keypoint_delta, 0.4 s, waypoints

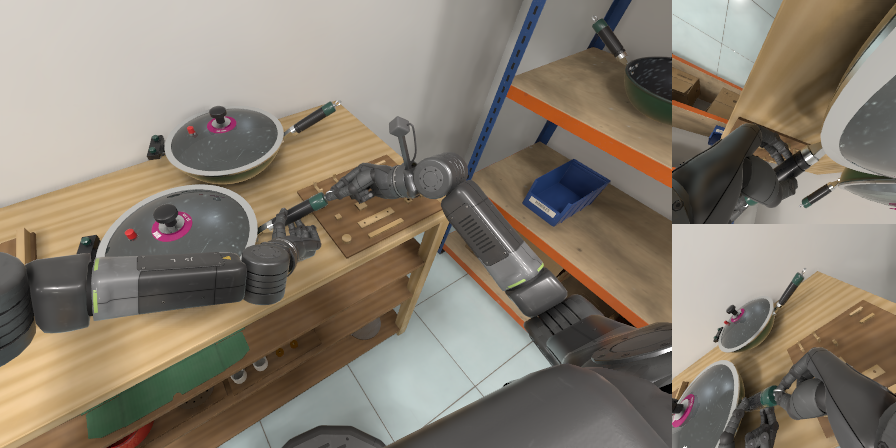R -7 480 479, -87 45 -19, -3 34 94, 0, tips 15 43 123, 17 51 124, 7 45 64, -10 42 57, -22 41 52. L -98 526 452, -13 2 99, -46 -89 -4, 24, tips 15 -27 124, 24 -66 125, 7 -66 125, -10 -43 55, -22 -42 51. Base. Head -22 50. Camera 632, 0 77 64, 100 0 0

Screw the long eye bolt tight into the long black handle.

R500500499495494504503505496t501501500i500501501m500500503r500500502l500500502 L500500500507513501493486500t502485496i499506499m499511496r500501500l500500500 B500500500
